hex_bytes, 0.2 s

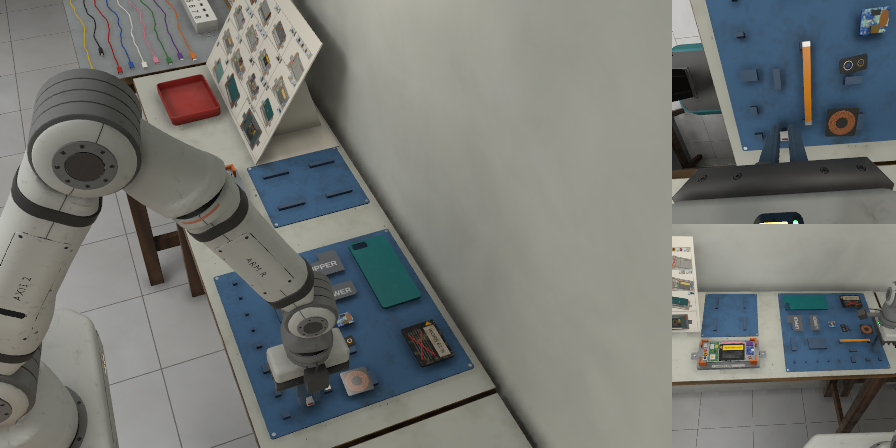R -25 941 561, -1 100 0, 93 1 37, 11. Camera 965, 1 71 70, 100 -2 0

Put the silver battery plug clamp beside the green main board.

90E806722800800800EC3
